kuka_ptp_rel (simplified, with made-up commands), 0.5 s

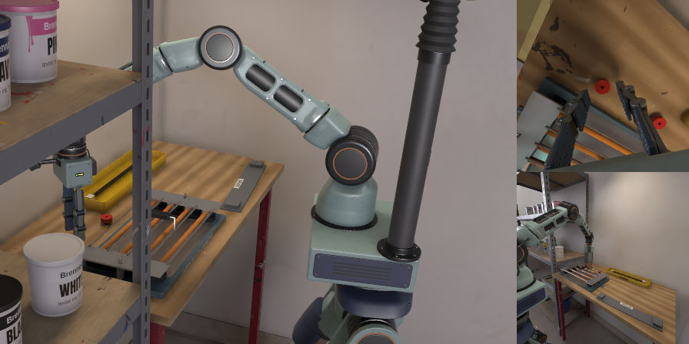R joints 7 52 19 72 -17 59 -26, 642 38 47, 0 0 -100, 64 -77 0, 48. Torso joints 386. Base. Camera 124 1335 795, 7 -92 -39, -99 -11 7

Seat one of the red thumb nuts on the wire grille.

PTP_REL {A1 0.56, A2 2.38, A3 1.01, A4 0.61, A5 -2.07, A6 -2.47, A7 1.32}
SET_torso({t1 -0.8})
